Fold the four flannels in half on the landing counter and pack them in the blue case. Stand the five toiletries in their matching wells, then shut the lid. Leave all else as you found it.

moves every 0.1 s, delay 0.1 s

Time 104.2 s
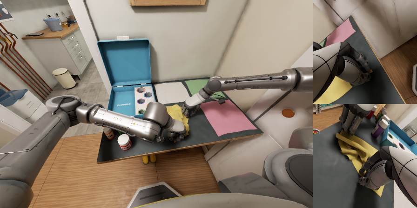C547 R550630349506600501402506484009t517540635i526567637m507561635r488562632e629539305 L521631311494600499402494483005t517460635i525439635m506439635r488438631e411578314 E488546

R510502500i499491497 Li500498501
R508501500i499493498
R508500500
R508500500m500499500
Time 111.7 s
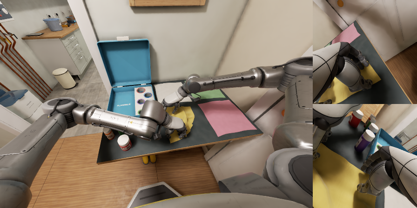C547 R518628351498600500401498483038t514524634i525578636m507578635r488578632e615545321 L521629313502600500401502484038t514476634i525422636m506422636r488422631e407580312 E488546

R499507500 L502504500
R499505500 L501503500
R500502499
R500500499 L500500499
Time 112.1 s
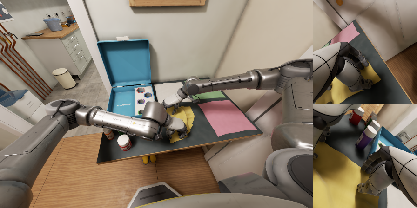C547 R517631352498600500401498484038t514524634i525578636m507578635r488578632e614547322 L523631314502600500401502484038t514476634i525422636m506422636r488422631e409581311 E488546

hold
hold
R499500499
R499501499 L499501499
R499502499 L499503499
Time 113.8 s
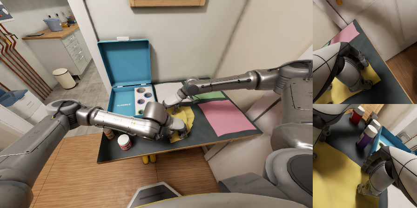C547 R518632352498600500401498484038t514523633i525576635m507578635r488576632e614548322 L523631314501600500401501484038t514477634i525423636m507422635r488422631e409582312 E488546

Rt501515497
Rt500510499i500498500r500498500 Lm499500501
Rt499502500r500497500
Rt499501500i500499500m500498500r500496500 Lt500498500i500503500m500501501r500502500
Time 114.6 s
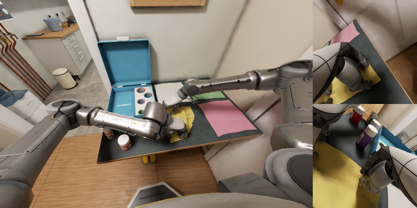C547 R517632352498600500401498483009t517542630i524564633m507570634r488568632e614548322 L523631314502600500401501484035t514476634i525424636m507426636r488426631e409582312 E488546

Rt499505499 Li500503499m500506500r500505500
Rt499505499i500494499m500496500r500497500 Lm500506500r500505500
Rt499506498i500493498r500497500 Lm500506500r500505500
Rt499507498i499492498m499496500r500497500 Lm500506500r500505500
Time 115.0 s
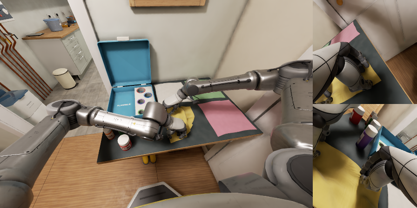C547 R517632352498600500401498483001t518546630i524562634m507565633r488564632e614548322 L523631314502600500401502484031t514477634i525427636m507433636r488432631e409582312 E488546

Rt499507498i499492498m499495499r500497500 Lt501496499i500501500m500502499
Rt499507498 Lt501487498i499506499m500504498
Rt500508497i499491497m500495498r500498500 Lt502478495i499510497m500506497
Rt500509497i499490497m500496499r500498500 Lt502475494i499512497m500507498
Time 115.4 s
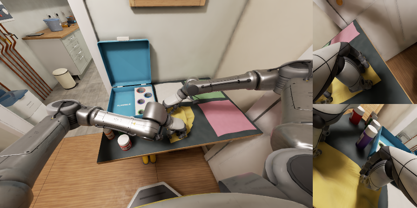C547 R517632352498600500401498483000t518547630i524561634m506562634r488561632e614548322 L523631314502600500401502484028t514476634i525429635m507435635r488437631e409582312 E488546

Rt500509497r500498500 Lt502477494r500501500
Rt500509497 Lt500487496i499505499m500504499r500503500
Rt500509496i499489496m500498500r500498500 Lt499493498i499504499m499504499r500504500
Rt500508497m500498500r500498500 L499501499t499493498i500504499m499504499
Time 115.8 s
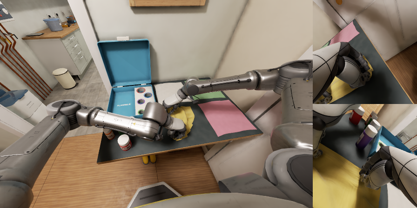C547 R517632352498600500401498484000t519550630i524559634m506558633r488558632e614548322 L523632314502600500401502484000t518456630i524440633m507442633r488438631e409582312 E488546

Rt500508497i498490497 Lt499492498i500505499r500503500
Rt498492504i500504501m500502502r500496500 Lt500492497i500506498m500504499
Rt499494504i500504501m500499502r500495500 Lt500492497i499507498m500504499r500502500
Lt500491497m500504499r500502500
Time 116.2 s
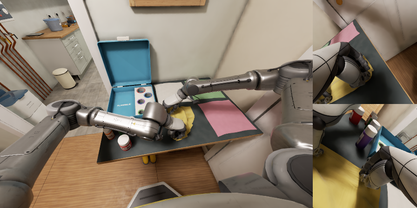C547 R517632352498600500401498484000t518548631i524559635m506558633r488556632e615548322 L523632314502600500401502484000t518455630i524439633m506444633r488442631e409582312 E488546

Rt500500502m501497501 Lt500491497m500504499
R499500499500500500500t500501501m501496501 L499499499t500490497i499508498m500505499r500502500
Rt500502501m500496501 Lt500490497
Rt501504500m500498500r500502500 Lt500489496i499509497m500505498r500502500
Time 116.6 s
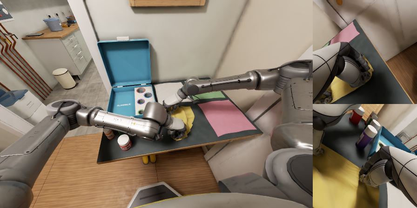C547 R517631352498600500401498483000t518546634i525562635m507555636r488552632e615548322 L523632314502600500401502484000t518455631i524439634m506445634r488444632e409582312 E488546

R500501499t501509497i499495499m499497498r500501500 Lt500488496i499510497m500505498r500502500
Rt502518493i499490497m499494497r500499500 Lt500488496
Rt502521490i498488495m499492496 Lt500488496m500505498
Rt502519492i498489496 Lt501487495i498511496m500506498r500502500
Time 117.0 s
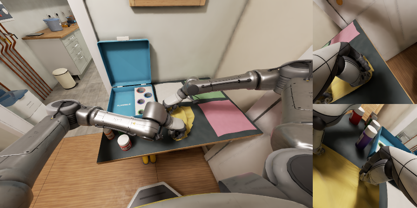C547 R517631352497600500401497483000t518550634i525560635m506554635r488553632e614548322 L523631314502600500401502484000t518455632i525440635m506446634r488446632e409582312 E488546

Rt502518492i498489496 Lt501487495
Rt502517492 Lt501486495i498512496m499506497
Rt502517492 Lt501486495m499506497
Rt501517492m500496498 L499501499t501486494
Rt501517492 Lt501485494i498512495
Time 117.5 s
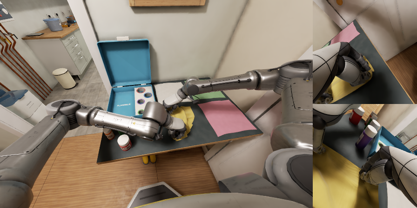C547 R517632352497600500401497483000t519552633i525561635m506551634r488551632e614548322 L523631314502600500401502484000t518455632i525440635m506448634r488448632e409582312 E488546

Rt501517492 Lt501485494
Rt501517492 Lt501485494
Rt501517492 Lt501485494
Rt501517492 Lt501485494
Rt501517492 Lt501485494
Rt501517492 Lt501485494
Rt501517492 Lt501485494
Rt501517492 Lt501485494
Rt501517492 Lt501485494
Rt501517492 Lt501485494
Rt501517492 Lt501485494
Rt501517492 Lt501485494
Rt501517492 Lt501485494
Rt501517492 Lt501485494
Rt501517492 Lt501485494
Rt501517492 Lt501485494
R500498499t501517492 L499500498t501485494
R500495499t501517492 L499496498t501485494
R499492499t501517492 L499493499t501485494
R499491498t501517492 L499491499t501486494i497512495
R499491498t501517492 L500491498t501486494
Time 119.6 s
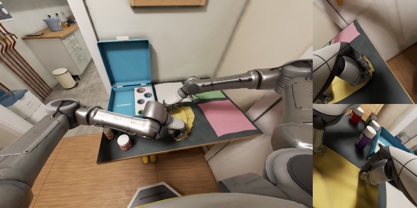C547 R517630352498600500401498484000t519552633i525561635m506551634r488551632e615547321 L523630314502600500401502484000t518455632i525440635m506451633r488448632e409581312 E488546

R499491499t501517492 L500492498t501486494
R499491499t501517492 L499492499t501486494
R499491499t501515493i498489496m500498498r500503500 L499491499t501486494
R499493499t501507496i499494497m500500499r500504500 L500493499t501486494
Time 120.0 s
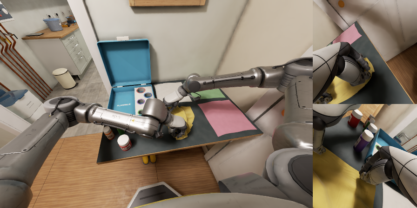C547 R517626352498600500401498483000t519552633i525561635m506551634r488551632e615545321 L523627314502600500401502484000t518455632i525440635m506450633r488448632e409578313 E488546

Rt500498500i500498500m500502501 L500496499t501486494
Rt500498500i500499500m500502501 Lt501486494
Lt501486494
Lt501486494
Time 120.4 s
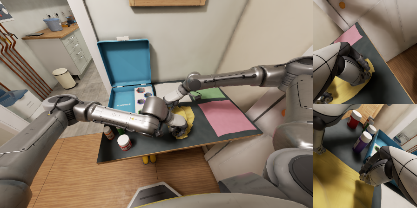C547 R517625352498600500401498483000t518549633i525561636m506552634r488555632e615545321 L523625314502600500401502484000t518455632i525440635m506450633r488448632e409577313 E488546

Rt499497500i500501500m500504501r500502500 Lt501486494
R499499501t498486501i500508500m500512501r500511500 Lt501486494
R499499503t496475501i500516500m500526503r500519501 Lt501486494
R498499504t496475500i500517500m500519500r500521500 Lt501486494
R497499505t497484500m500514500 Lt501486494
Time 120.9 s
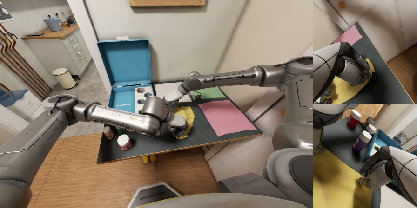C547 R517625353498600500401498484015t516536634i525569636m506566636r488566632e615545321 L523625314502600500401502484000t518455632i525440635m506450633r488448632e409577313 E488546

R497499506t499493500 Lt501486494
R498500507t500498500i500501500 Lt501486494
R498500507500500500500 Lt501486494
R498500507t500501501i500499500 Lt501486494
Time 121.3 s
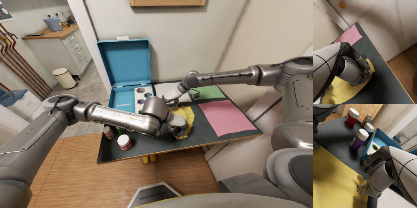C547 R517625356498600500401497483043t514521634i525580636m506579636r488580632e614546322 L523625314502600500401502484000t518455632i525440635m506450633r488448632e409577313 E488546

R498500507 Lt501486494
R497501506 Lt501486494
R497502505 Lt501486494
R498502504 Lt501486494
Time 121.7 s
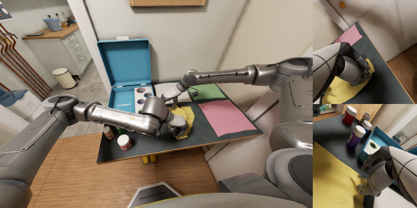C547 R516625359497600499401497483042t514522635i525579636m506579636r488580632e612547324 L523625314502600500401502484000t518455632i525440635m506450633r488448632e409577313 E488546

R499501503 Lt501486494
R499500501 Lt501486494
Lt501486494
Lt501486494
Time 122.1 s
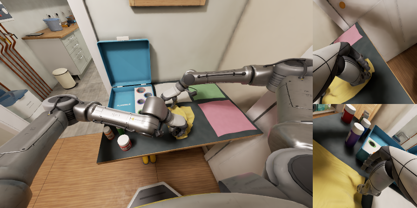C547 R515626361497600499401497484042t514522635i525579636m506579636r488580632e611548324 L523625314502600500401502484000t518455632i525440635m506450633r488448632e409577313 E488546

Lt501486494
Lt501486494
Lt501486494
R500501499 Lt501486494
R500502498e498501502 Lt501486494
R500503498500500501500e498501502 Lt501486494
R500504498 Lt501486494
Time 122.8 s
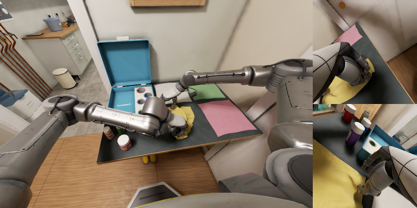C547 R516628361497600499401497484042t514522635i525579636m506579636r488580632e611549324 L523626314502600500401502484000t518455632i525440635m506450633r488448632e409577313 E488546

R500505498 Lt501486494
R500504499 Lt501486494
R500504498 Lt501486494
R500504498 Lt501486494
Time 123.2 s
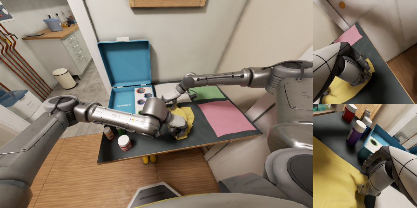C547 R516630361496600499401496484042t514522635i525579636m506579636r488580632e611550324 L523626314502600500401502484000t518455632i525440635m506450633r488448632e409578313 E488546

R500503498 Lt501486494
R500502498 Lt501486494
Lt501486494
Lt501486494
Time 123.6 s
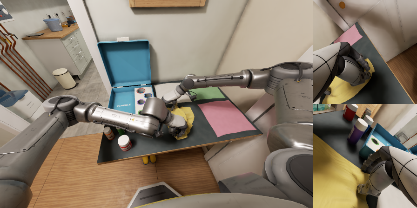C547 R516632361496600499401496484042t514522635i525579636m506579636r488580632e611551324 L523626314502600500401502484000t518455632i525440635m506450633r488448632e409578313 E488546

Lt501486494
Rt500500499 Lt501486494
Lt501486494
R500500499 Lt501486494
R499501499 Lt501486494
R499502499 Lt501486494
R499503499 Lt501486494
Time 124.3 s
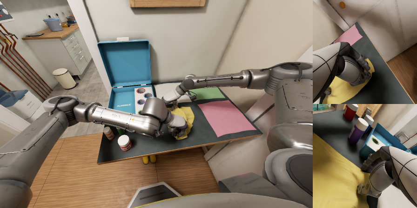C547 R516632361497600499401497484042t514522634i525579636m506579636r488580632e611551324 L523626314502600500401502484000t518455632i525440635m506450633r488448632e409578313 E488546

Rt500500501 Lt501486494
Lt501486494
R500502499 Lt501486494
Lt501486494
Lt501486494
L499499499t501486494
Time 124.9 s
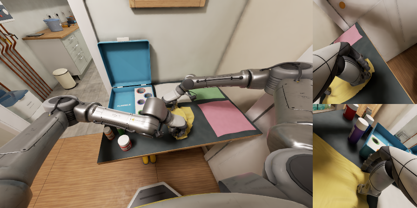C547 R516632361497600500401497484041t514522634i525579636m506579636r488580632e611551325 L523626314502600500401502484000t518455632i525440635m506451633r488448632e409578313 E488546

Lt501486494
Lt501486494
Rt500501500i500498500m501497500r500498500 Lt501486494
Rt501505500i500494500m501494500r500494500 Lt501486494
Lt501486494
Ri500494500m500494500r500494500 Lt501486494
Rt500501500i500494500m500494500r500494500 Lt501486494
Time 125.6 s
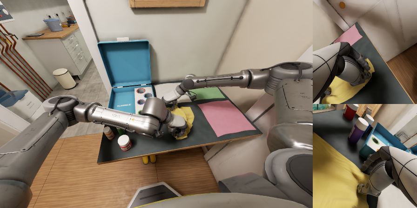C547 R516632361497600500401497484035t514523634i525574636m507574636r488575632e611551325 L523626314502600500401502484000t518455632i525440635m506450633r488448632e409578313 E488546

Ri500494500m500494500r500494500 Lt501486494
Ri500494500m500494500r500494500 Lt501486494
Ri500494500m500494500r500494500 Lt501486494
Rt500501500i500494500m500494500r500494500 Lt501486494
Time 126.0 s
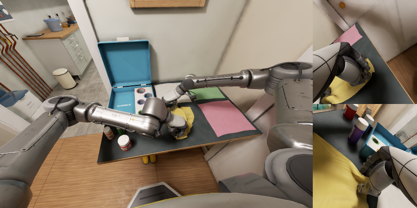C547 R516632361497600500401497484028t514523634i525567636m507567636r488567632e611551325 L523626314502600500401502484000t518455632i525440635m506451633r488448632e409578313 E488546

Ri500494500m500493500r500494500 Lt501486494
Ri500493500m500493500r500494500 Lt501486494
Ri499493499m500493499r500494500 Lt501486494
Ri499493499m500493499r500494499 Lt501486494
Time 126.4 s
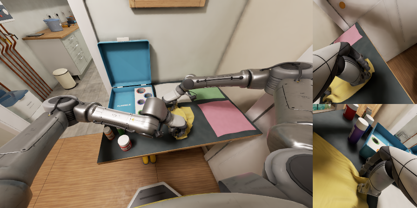C547 R516632361497600500401497484020t514523634i525560636m507558636r488560632e611551325 L523626314502600500401502484000t518455632i525440635m506450633r488448632e409578313 E488546

Ri500494499r500494499 Lt501486494
Rt501509499i500498499m499499499 Lt501486494
Rt502518497i498494497m499497498 Lt501486494
Rt503527494i497490496m499494497 Lt501486494
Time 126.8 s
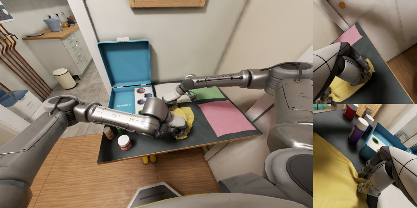C547 R516632361497600500401497484012t514524634i525552635m507552635r488552631e611551325 L523626314502600500401502484000t518455632i525440635m506450633r488448632e409578313 E488546

Rt503527493i498493497m500493498 Lt501486494
Rt502523493i499494497 Lt501486494
Rt502522493 Lt501486494
Rt502523493i498492496 Lt501486494
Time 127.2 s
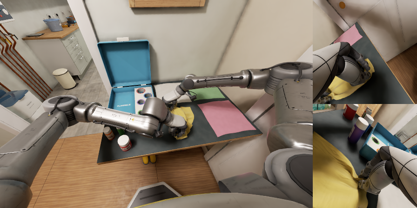C547 R516632361497600500401497484000t516532634i523547633m507549634r488552631e611551325 L523626314502600500401502484000t518455632i525440635m506450633r488448632e409578313 E488546

Rt502523493 Lt501486494
Rt502523493i496493497 Lt501486494
Rt502523493 Lt501486494
R498502498t502523493 Lt501486494
Rt502523493i498491496 Lt501486494
